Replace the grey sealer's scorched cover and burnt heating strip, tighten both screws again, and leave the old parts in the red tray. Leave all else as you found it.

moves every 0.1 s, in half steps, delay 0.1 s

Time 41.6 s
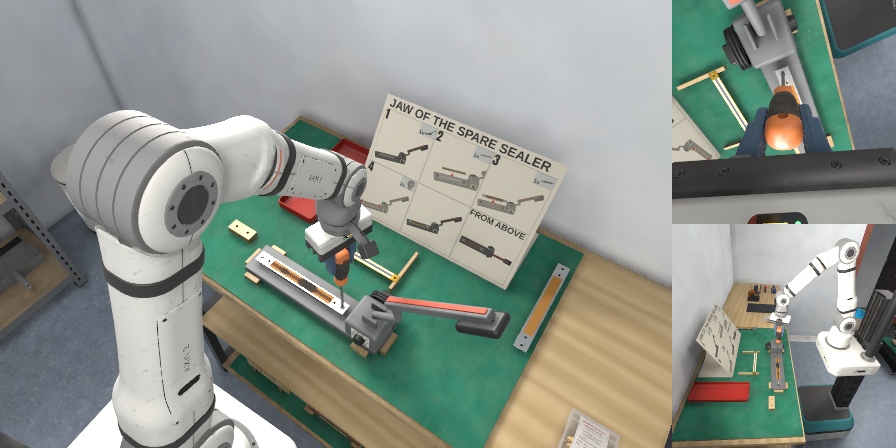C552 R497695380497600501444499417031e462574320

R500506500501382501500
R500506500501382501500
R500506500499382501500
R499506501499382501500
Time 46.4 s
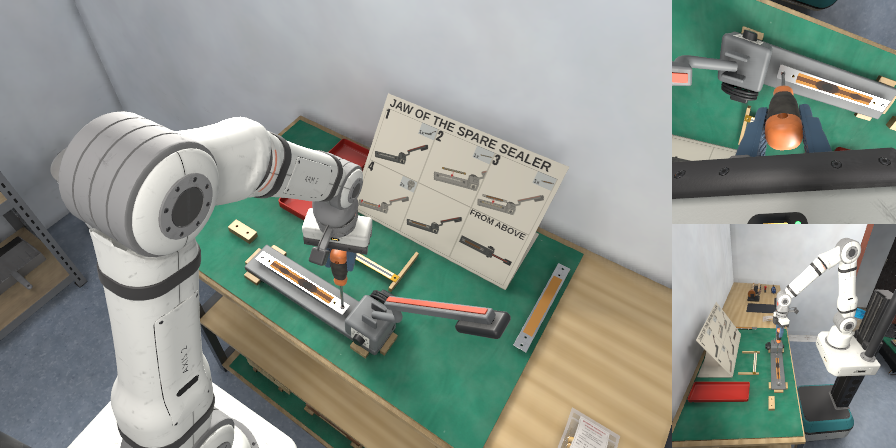C552 R497694380500600503400500501031e462574319

R500504500500382500500
R499504499500382500500
R500504500499382501500
R500504500499384501500
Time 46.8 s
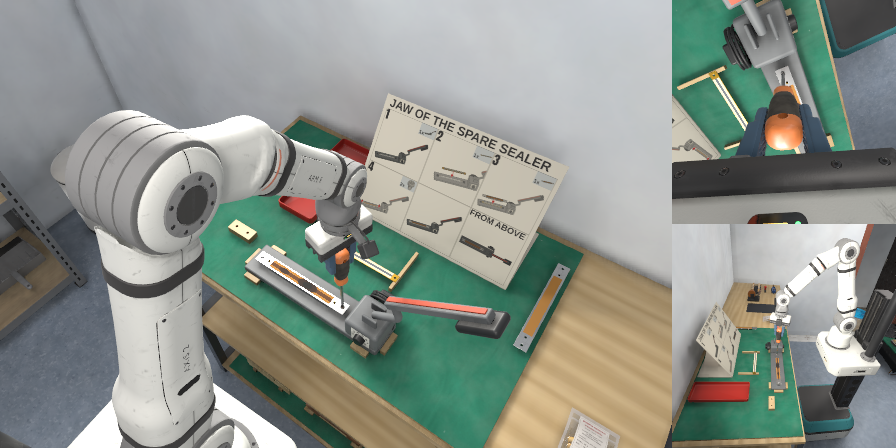C552 R497694380498600501436499424031e462574320

R500504500499384501500
R500504500500382500500
R500504500500382500500
R500504500499382501500
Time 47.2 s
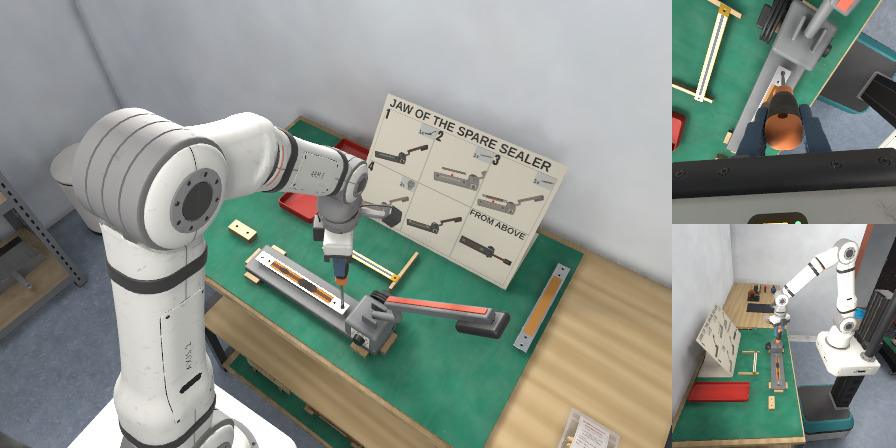C552 R497694380497600498527499404031e463575321

R500504500499390501500
R500504500500432500500
R499504499501474501500
hold
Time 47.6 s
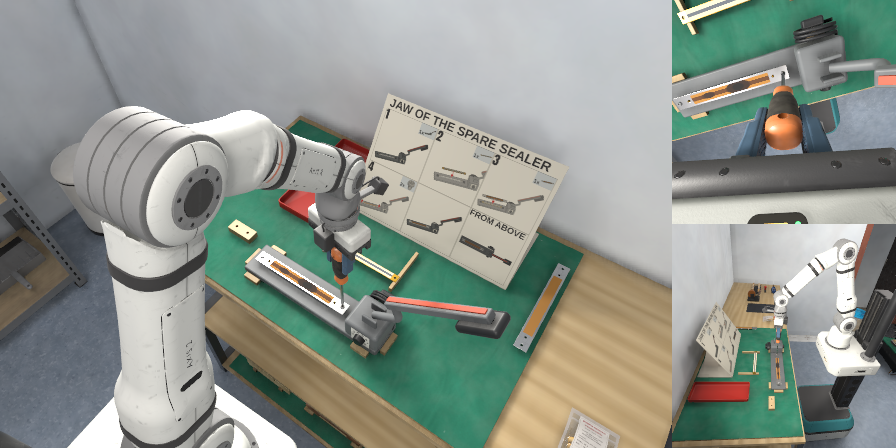C552 R497694380499600497571498430031e462575321

hold
R500496500
R500490500500508500500
R500488500500548500500
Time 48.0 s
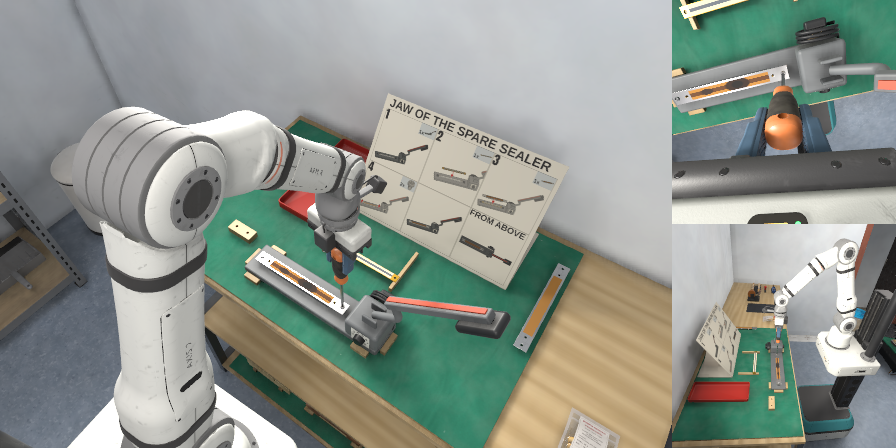C552 R497694380498600497570499429031e462574320

R500494500501590499500
R500498500501610499500
R499500499501616501500
R499500499501616501500
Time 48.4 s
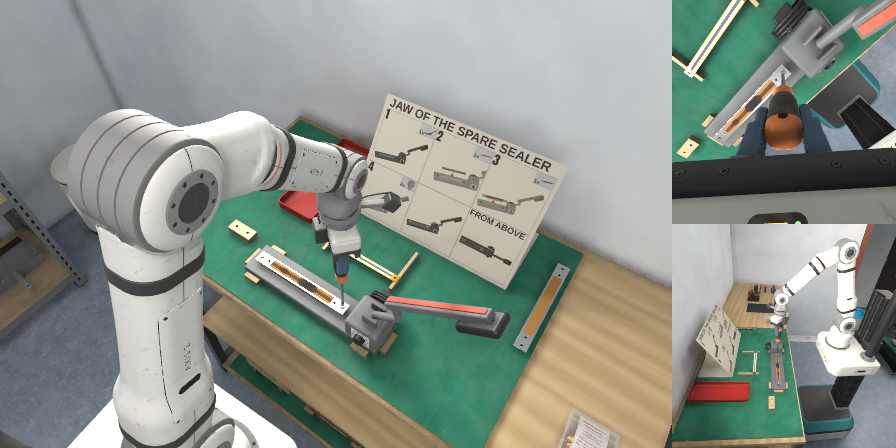C552 R497693380497600499501499400031e462574319

R500500500501614499500
R500500500500614497500
R500498500500616500500
R500498500500616500500
